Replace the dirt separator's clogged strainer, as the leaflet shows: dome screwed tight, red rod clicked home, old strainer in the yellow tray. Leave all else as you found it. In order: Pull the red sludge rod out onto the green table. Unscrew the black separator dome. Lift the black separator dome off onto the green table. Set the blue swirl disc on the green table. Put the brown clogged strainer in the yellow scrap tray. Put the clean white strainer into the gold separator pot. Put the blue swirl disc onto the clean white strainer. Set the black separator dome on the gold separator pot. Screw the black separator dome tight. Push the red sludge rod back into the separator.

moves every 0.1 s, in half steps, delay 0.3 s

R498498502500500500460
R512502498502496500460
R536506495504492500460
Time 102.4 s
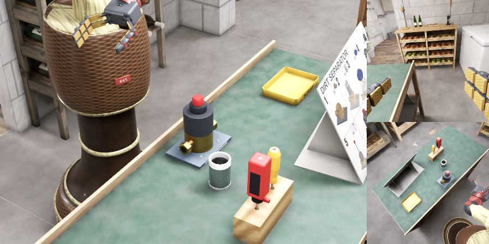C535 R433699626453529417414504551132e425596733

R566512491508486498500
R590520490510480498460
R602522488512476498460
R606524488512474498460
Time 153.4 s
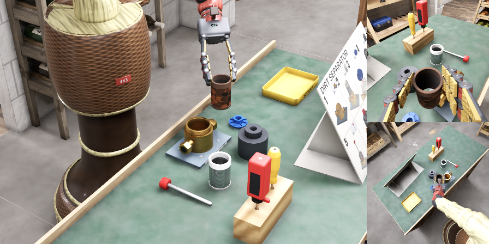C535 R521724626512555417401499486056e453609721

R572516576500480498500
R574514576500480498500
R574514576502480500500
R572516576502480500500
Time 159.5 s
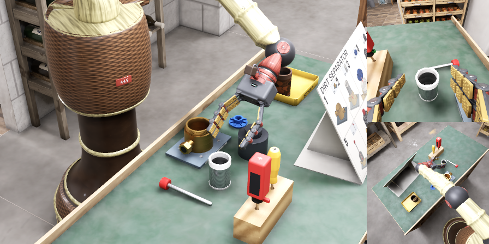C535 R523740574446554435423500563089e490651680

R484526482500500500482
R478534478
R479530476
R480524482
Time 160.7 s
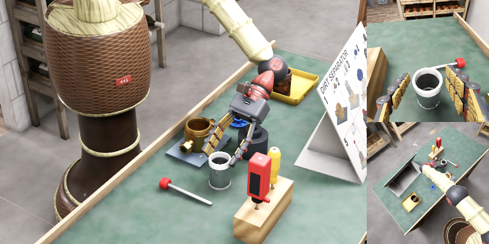C535 R518749568447554435423500563071e488659675

hold
hold
hold
hold
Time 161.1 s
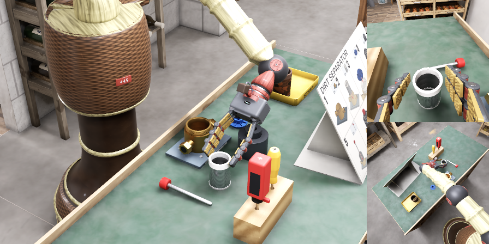C535 R518749568446553435423500563067e489659675

hold
hold
hold
hold
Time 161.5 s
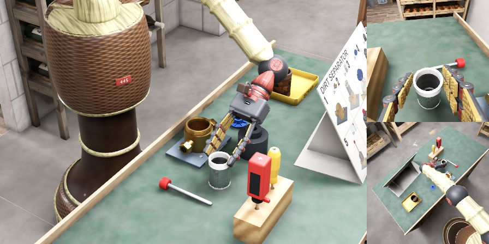C535 R518749567446553435423500563058e489659675

R496474504500498500500
R494450508500496500500
R492426520500488500500
R485416534500478500500
R481414546500470500500
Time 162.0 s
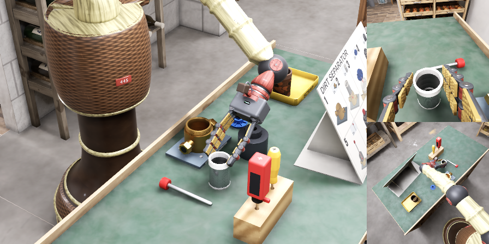C535 R518748568447553434422500563057e488658676

R477422553502468500500
R475442559502468500500
R472460567502468500500
R468480577500466500500
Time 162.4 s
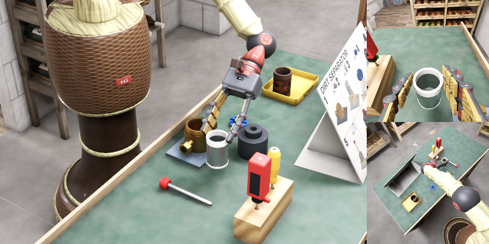C535 R516733574458553426413500550057e480637684

R466490583500466500500
R464498587502468502500
R466500583502468502500
R472502567502474500500
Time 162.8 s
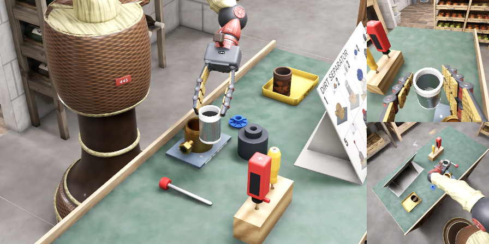C535 R511724588478553418404501527057e467618698

R479500546502482500500
R490498522
R496500506500498500500
R498498500
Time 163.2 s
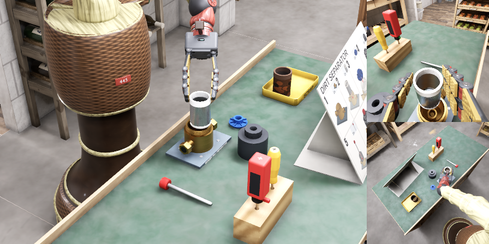C535 R504724605497553415400500504057e453610711

hold
R496496502
R496510502
R498528502
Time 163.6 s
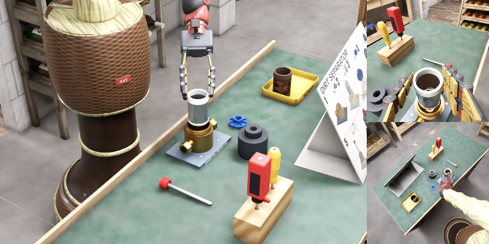C535 R503725608500553415400500500057e451609712

R498542500
R498548500
R498548502
R496546502
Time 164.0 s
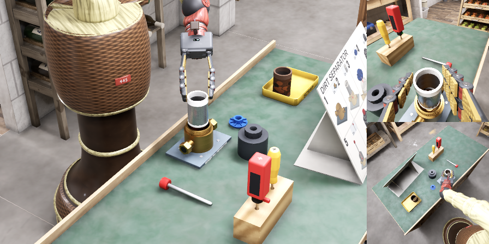C535 R503728608500553415400500501057e452611712

R496540502
R496532502
R498524502
R498516502
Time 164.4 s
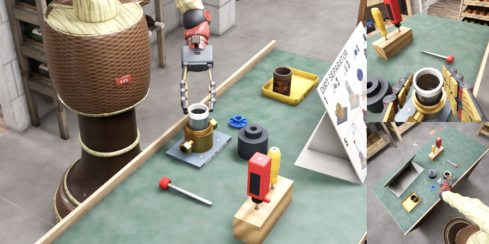C535 R503738608499553415400500501057e456618708

hold
R496500500
R496500500
hold
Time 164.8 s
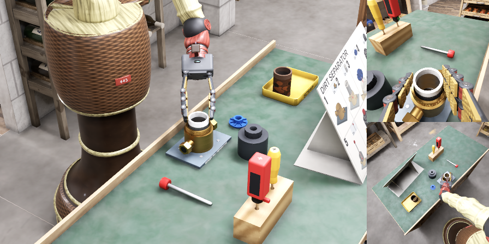C535 R503744608499553415400500501057e458622706

R496500500502500500515
hold
hold
R496500502500500500500
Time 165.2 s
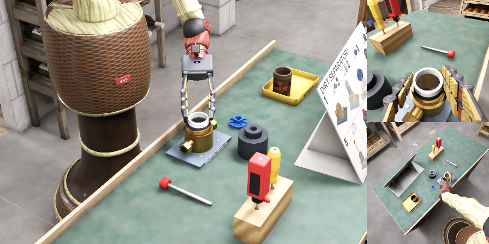C535 R503744608500553415400500500057e458622706

hold
hold
hold
hold
